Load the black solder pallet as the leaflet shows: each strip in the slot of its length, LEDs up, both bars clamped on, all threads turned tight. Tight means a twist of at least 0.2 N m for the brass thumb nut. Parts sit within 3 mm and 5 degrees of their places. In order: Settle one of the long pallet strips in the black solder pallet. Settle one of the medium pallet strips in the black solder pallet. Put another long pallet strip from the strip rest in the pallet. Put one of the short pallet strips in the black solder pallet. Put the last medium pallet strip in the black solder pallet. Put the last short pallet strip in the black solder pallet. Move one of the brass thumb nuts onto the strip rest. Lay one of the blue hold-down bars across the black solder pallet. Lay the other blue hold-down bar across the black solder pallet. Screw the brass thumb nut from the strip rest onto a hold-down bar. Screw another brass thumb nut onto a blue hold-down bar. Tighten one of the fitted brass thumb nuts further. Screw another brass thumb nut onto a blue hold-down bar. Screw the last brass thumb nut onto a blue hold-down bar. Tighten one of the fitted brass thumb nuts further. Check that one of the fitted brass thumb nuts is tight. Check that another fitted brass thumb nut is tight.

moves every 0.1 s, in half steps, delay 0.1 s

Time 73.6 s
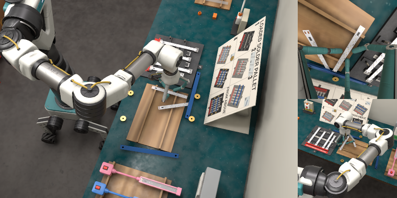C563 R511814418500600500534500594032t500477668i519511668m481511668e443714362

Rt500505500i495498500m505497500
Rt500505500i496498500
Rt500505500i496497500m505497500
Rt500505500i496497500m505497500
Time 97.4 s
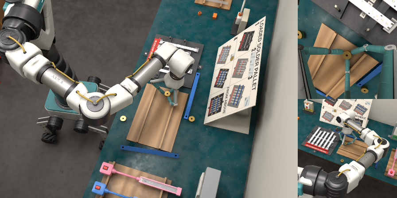C563 R507815415481598502595519474026t500480666i516510667m483510667e444734364

Rt500496501
Ri502501501
Rt500500501
Rt500500501
Ri501500501
Rm500500501
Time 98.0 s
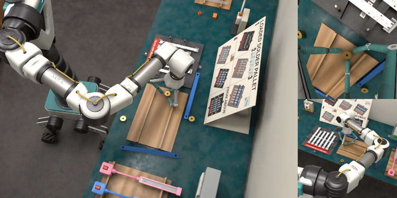C563 R507815415481598502595519474037t500475667i521513667m478513667e444734364

hold
hold
hold
Ri501501501
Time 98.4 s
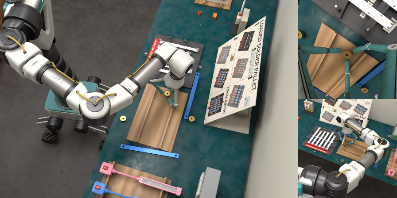C563 R507815415481598502595519474038t500475668i522512667m478513668e444734364

R499494503
R501480502
R512468502499500498500
R535460505500502494500i499500500
R562464509499502487500
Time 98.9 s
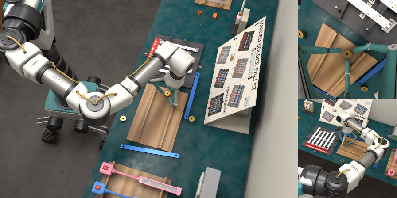C563 R507813415481598502595519474038t500475668i522513668m478513668e444733364

R593476511497504484500e535484548
R614486513498504479500e542488563
R618492513497504477500e541492567
R607494512498504479500
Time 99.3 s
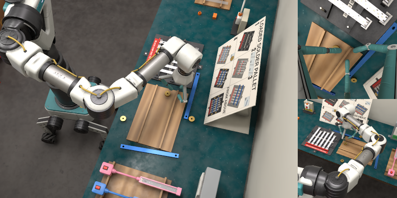C563 R521809416488599501595512472038t500475668i522513668m478513668e449731370

R582496509497504482500
R557496506
hold
R512496503
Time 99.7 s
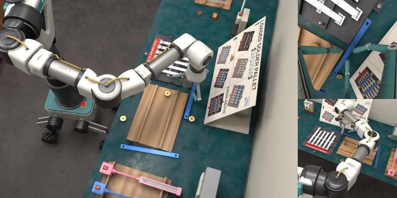C563 R536809417497600500595503470038t500475668i522513668m478513668e454730379

R503498503498500496500
hold
hold
R498498501
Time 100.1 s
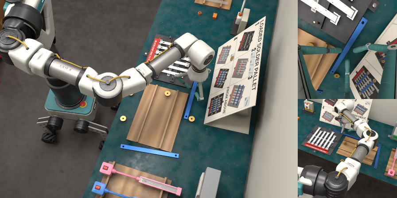C563 R538808418499600500595501470038t500475668i522513668m478513668e454730380

R498502501
R498516501
R498530501
R498540501
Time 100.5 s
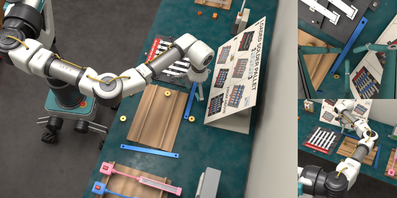C563 R538810418500600500595500470038t500475668i522513668m478513668e454731380

R498540501
R498534501
R496526502
R498514501
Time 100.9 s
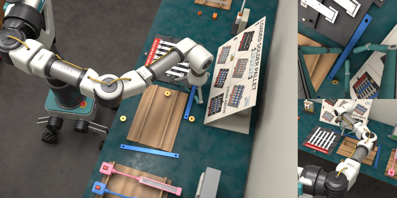C563 R538816417499600500595500470038t500475668i522513668m478513668e454734381

hold
R499502503
hold
Ri500499499
hold
Rt500504501i497498500m504498500
Rt500509500i492495500m509495499
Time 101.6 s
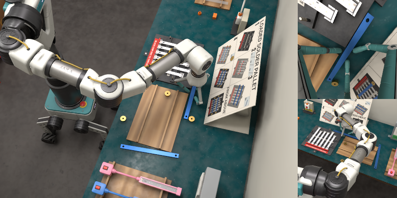C563 R538817417500600500595500470037t500475667i521512667m478513668e454735382

Rt500512500i490494500m511494499
R498502501t500501500i498499499m502499499
Rt500502497i498498496m502498497
Rt500505495i495495494m504495495
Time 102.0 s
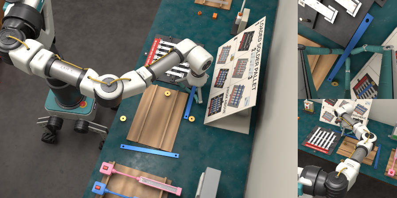C563 R538817417500600500595500470022t500482668i514509668m487510668e454735382

Ri495495496
Rt500507498i495495498m505495498
Rm504495498
Ri497495499
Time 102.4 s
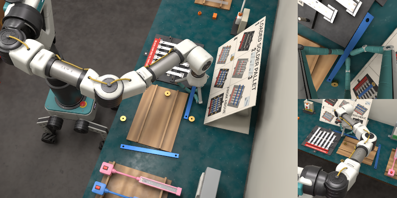C563 R538818417500600500595500470018t500482666i511509665m489509665e454736382

Ri498494499m502494498
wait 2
R498486501
R498468501
R497442503t500508496i499494498m502494498e501470493
R495422513e502460495
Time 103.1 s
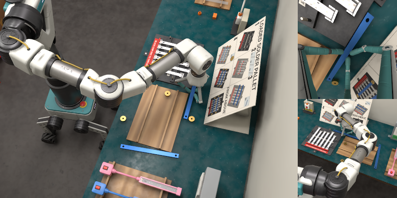C563 R538816417500600500595500470018t500481666i511508666m489508666e454735381

R484424546e506464504
R475440584e510476518
R466462621500500500500e517488536
R461480640i500493498m500494497e519498546
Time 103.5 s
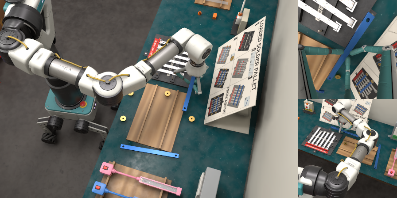C563 R536805425500600500595500470018t500481666i511508666m489508666e454729381

R457490650500502500500e522502558
R455496651e519506561
R458500642e521508565
R462504627e517510562
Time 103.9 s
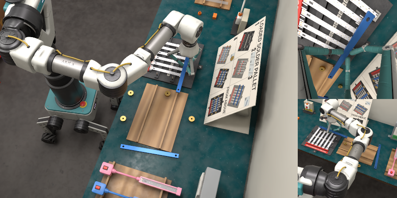C563 R530804448500600500595500470018t500481666i512507666m489508665e458729389

R472512594i500494498m500493499
R481516564502500499500
R489514535
hold
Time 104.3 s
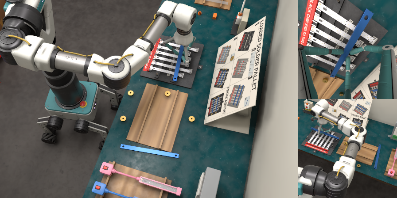C563 R526806463500600500595500469018t500481666i513507666m490508666e460730397

hold
hold
hold
R498502501486514504500
R500508500475522508500
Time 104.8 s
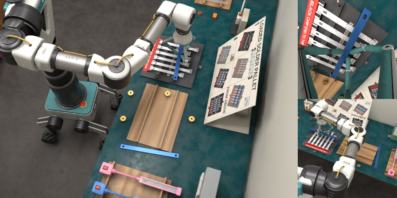C563 R525807464500600500595500469018t500481666i513506666m490509666e460731398

R499514503475522508500
R499516503
R498520501
R497524499
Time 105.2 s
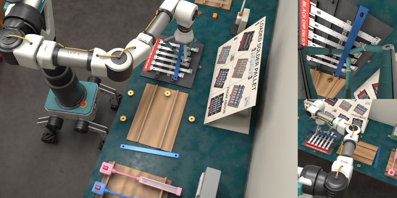C563 R525809463496599490592500460018t500481666i514505666m491509666e462731406

Ri498497499m496491499
R498522501
hold
hold
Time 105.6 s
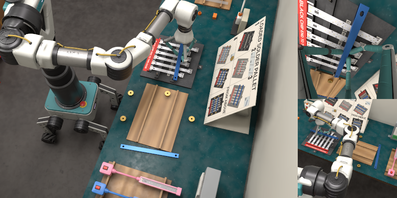C563 R525810463496599489591499459018t500481665i513505665m491510662e462732407

Rt500509496m496492503
hold
R496514502
R498508501500498500500
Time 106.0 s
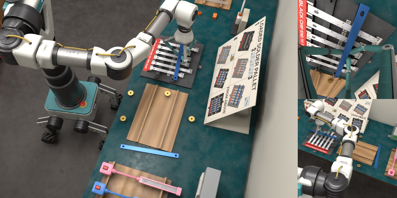C563 R525810463496599489591499459018t500481665i513505665m491510663e462732408

R498494501500494500500
R498488501501490502500
R498482501501488502500i498497498m496492503
R499474503501488502500
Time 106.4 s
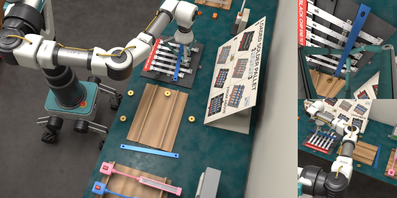C563 R525810463496599489592500462018t500481665i513505666m490509663e462732407

R499470503502488499500
R499468503
R498470501500496500500
R498476501e502484504
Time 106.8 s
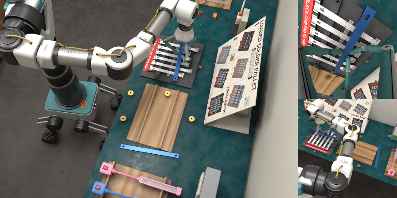C563 R526807463496599489595500468018t500481665i512506666m489509666e462730407

hold
hold
hold
R498498501500500500500
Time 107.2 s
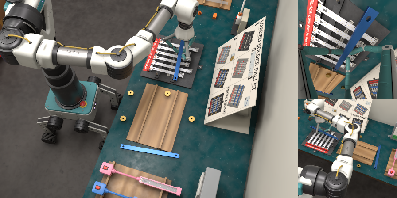C563 R526804463496599489595500469018t500481665i512506665m489509666e462728407

hold
hold
R497506503502498499500
R496514506506496498500
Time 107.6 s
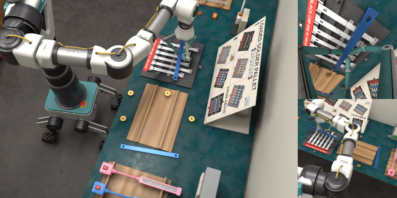C563 R526804463496599489595500469018t500481665i512506665m489509666e462728406

R496520506507494497500t500510495i499496499m498492498
R496522506510494498500
R496522506510496498500
R498520505509498496500
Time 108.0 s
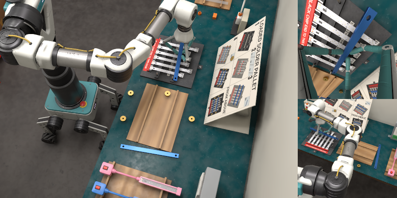C563 R526808463497600493596501472019t500481665i512506666m488509665e462730404

R497518503507498497500
R496518502507500497500
R498518501507500497500
R497516499507500497500
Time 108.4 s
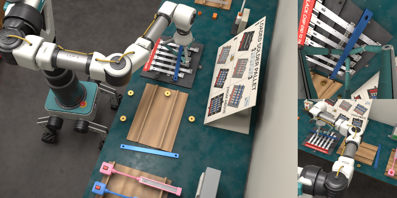C563 R525811464499600497596500473019t500481665i513506667m488508665e461733401

hold
R498506501
hold
hold
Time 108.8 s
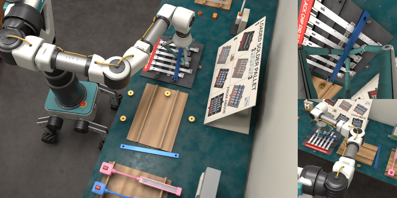C563 R526812464500600500596500473019t500482665i512507666m487509665e460734399

Rt500508497i498495497
hold
hold
hold
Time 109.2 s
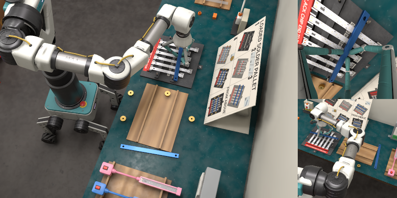C563 R526812464500600500596500473019t500481665i512506666m487508665e460734399

hold
hold
hold
hold
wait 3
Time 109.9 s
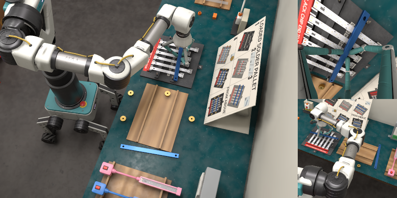C563 R526812464500600500596500473019t500481665i512506666m487508665e460734399

hold
hold
hold
hold
hold
hold
hold
hold
hold
Rm500493500
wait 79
R498500501t500506497i498496497m500495500
R498496501t500502499i499499499m500498500
Rt500499500i501500500m499500500
Rt500499500i501501500m499501500
R496496502t500498500i502501500m498501500
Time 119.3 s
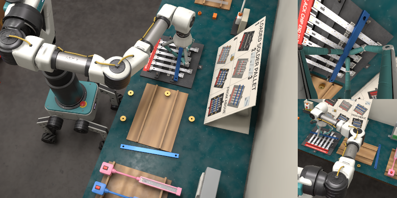C563 R526812464500600500596500473021t500480665i513507666m487509665e460734399

Rt500498500i503501500m497501500
Rt500496501i507504501m494503501
Rm494503501
R498498501t500499502i505503501m495502502
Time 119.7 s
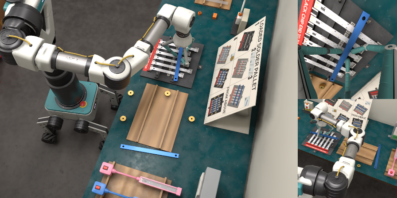C563 R525812464500600500596500473031t500476666i518510666m482511666e460734399

R497498493500494500500i502502501
R494500485500488500500t500500501
R493504483500486500500t500499500
R495508487500488500500
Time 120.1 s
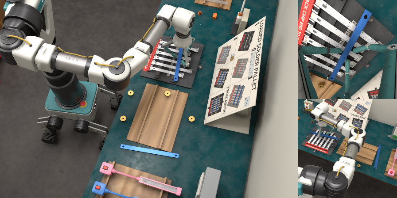C563 R525812462500600500597500476036t500476667i521512667m479512667e460734398

hold
R497502497
hold
hold
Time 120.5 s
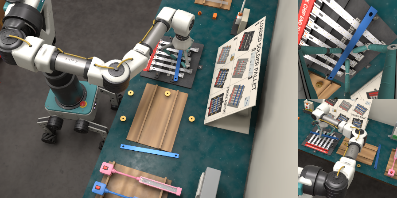C563 R525813461500600500598500480037t500475667i521512667m479512667e459735396

Ri501500500
hold
Rt500503500i498499500m502499500
R499500503t500508500i493496500m507496500
Rt500512500i490494500m510494500
Rt500501500i499500500m501499500
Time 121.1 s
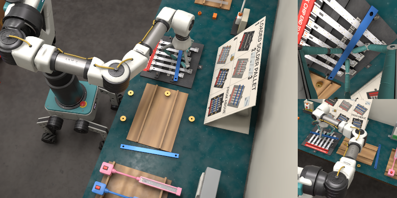C563 R525813461500600500598500480030t500479667i519511667m482511667e459735396

Rt500502497i498498498m501498498
Rt500506495i496496496m504496496
Rt500508495i494495496m506495496
Rm505495497
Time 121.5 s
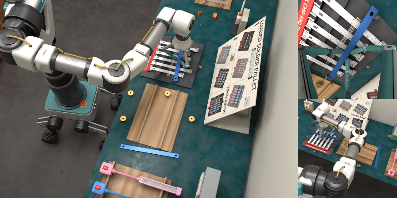C563 R525813461500600500598500480022t500482666i514509666m486509666e459735396

Rt500508497i495495498m505494498
Ri496494498
Rm504494498
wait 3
Ri498493498m502493498
hold
hold
R496492502
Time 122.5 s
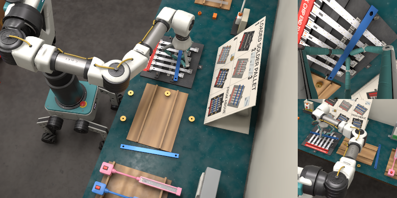C563 R525813461500600500598500480018t500482667i511508666m489508666e459735396

R496484502
R496476502
R497470503e503480501
R497468503i499493498m501493497
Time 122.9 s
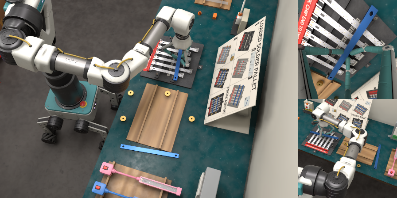C563 R525811461500600500598500480018t500482667i511508666m489508666e459734396

R499468503
R498476501
hold
hold
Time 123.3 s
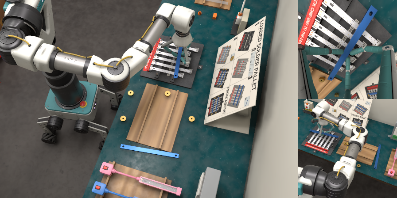C563 R525807461500600500598500480018t500482667i511508666m489508666e459731395

hold
Ri500493498m500493498
hold
R499498503500502500500
R498498501500514500500
R497500499502524499500
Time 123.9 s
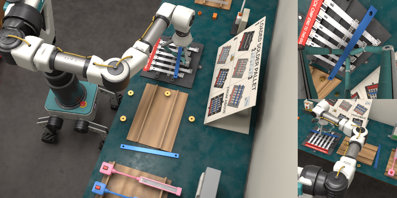C563 R525807461500600500598500480018t500481667i511508666m489508666e459731395

R497500499502522499500
R497500499502514499500
hold
hold
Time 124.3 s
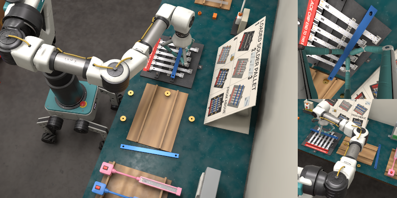C563 R524807461500600501595500470018t500481667i511508666m489508666e459732394

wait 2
R498502501500502500500
R500510500
R500516500
R499518503
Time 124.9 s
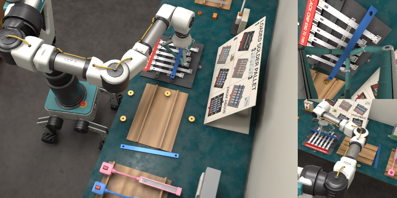C563 R524808460500600501595500468018t500481667i511508666m489508666e459732394

R499520503
R497522503
R498518501
hold
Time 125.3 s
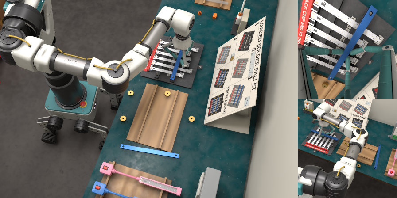C563 R525811460500600501595500468018t500481667i511508666m489508666e459734395

hold
hold
hold
Rt500505498i500497499m500496499
